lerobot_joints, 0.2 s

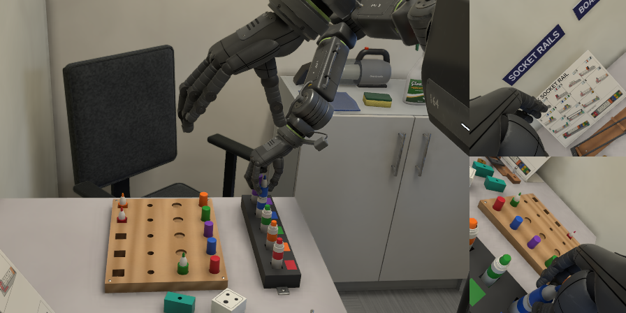R joints 54 79 -103 130 6 -45 82, 364 -268 103, 0 1 -100, 99 16 0, 14, tips 12 26 104, 21 52 105, 5 53 104, -8 34 51, -18 34 46. L joints -24 132 34 107 101 -54 46, 528 265 486, 0 0 -100, -100 0 0, 81, tips 13 10 103, 18 -89 104, 3 -90 105, -11 -90 102, -24 -88 86. Torso joints 837. Base. Camera 621 836 720, -15 -89 -43, -99 13 7
{"right_j1.pos": 54.2, "right_j2.pos": 78.5, "right_j3.pos": -102.9, "right_j4.pos": 129.9, "right_j5.pos": 6.0, "right_j6.pos": -45.2, "right_j7.pos": 82.0, "right_grip.pos": 18, "right_thumb_x.pos": 12.1, "right_thumb_y.pos": 25.8, "right_thumb_z.pos": 103.9, "right_index_x.pos": 20.5, "right_index_y.pos": 52.1, "right_index_z.pos": 105.2, "right_middle_x.pos": 5.0, "right_middle_y.pos": 53.3, "right_middle_z.pos": 104.3, "right_ring_x.pos": -8.0, "right_ring_y.pos": 34.1, "right_ring_z.pos": 51.3, "right_little_x.pos": -18.2, "right_little_y.pos": 33.7, "right_little_z.pos": 46.3, "left_j1.pos": -23.7, "left_j2.pos": 131.8, "left_j3.pos": 33.9, "left_j4.pos": 107.2, "left_j5.pos": 101.4, "left_j6.pos": -53.6, "left_j7.pos": 45.6, "left_grip.pos": 100, "left_thumb_x.pos": 12.6, "left_thumb_y.pos": 10.3, "left_thumb_z.pos": 103.3, "left_index_x.pos": 17.8, "left_index_y.pos": -89.0, "left_index_z.pos": 104.3, "left_middle_x.pos": 3.4, "left_middle_y.pos": -89.5, "left_middle_z.pos": 105.2, "left_ring_x.pos": -10.6, "left_ring_y.pos": -90.1, "left_ring_z.pos": 102.1, "left_little_x.pos": -23.7, "left_little_y.pos": -87.9, "left_little_z.pos": 85.7, "t1.pos": 837.0, "forward.pos": 0.0, "left.pos": 0.0, "turn_left.pos": 0.0}

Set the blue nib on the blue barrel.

{"right_j1.pos": 52.5, "right_j2.pos": 72.8, "right_j3.pos": -102.0, "right_j4.pos": 132.5, "right_j5.pos": 4.6, "right_j6.pos": -66.3, "right_j7.pos": 101.4, "right_grip.pos": 20, "right_thumb_x.pos": 13.2, "right_thumb_y.pos": 24.2, "right_thumb_z.pos": 104.0, "right_index_x.pos": 20.0, "right_index_y.pos": 53.7, "right_index_z.pos": 105.3, "right_middle_x.pos": 5.0, "right_middle_y.pos": 54.9, "right_middle_z.pos": 104.4, "right_ring_x.pos": -8.1, "right_ring_y.pos": 34.2, "right_ring_z.pos": 52.0, "right_little_x.pos": -18.2, "right_little_y.pos": 33.7, "right_little_z.pos": 47.4, "left_j1.pos": -23.7, "left_j2.pos": 131.8, "left_j3.pos": 34.0, "left_j4.pos": 107.0, "left_j5.pos": 101.5, "left_j6.pos": -53.7, "left_j7.pos": 45.5, "left_grip.pos": 100, "left_thumb_x.pos": 12.6, "left_thumb_y.pos": 10.3, "left_thumb_z.pos": 103.3, "left_index_x.pos": 17.8, "left_index_y.pos": -89.0, "left_index_z.pos": 104.3, "left_middle_x.pos": 3.4, "left_middle_y.pos": -89.5, "left_middle_z.pos": 105.2, "left_ring_x.pos": -10.6, "left_ring_y.pos": -90.1, "left_ring_z.pos": 102.1, "left_little_x.pos": -23.7, "left_little_y.pos": -87.9, "left_little_z.pos": 85.7, "t1.pos": 836.3, "forward.pos": 0.0, "left.pos": 0.1, "turn_left.pos": 0.0}
